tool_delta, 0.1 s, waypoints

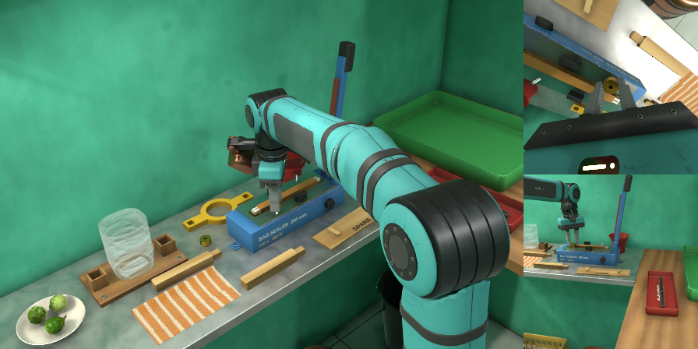R -18 720 1022, 0 100 0, -15 0 -99, 26. Camera 1656, -4 53 84, 100 7 0

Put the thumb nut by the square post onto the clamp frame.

R500500506500500500494
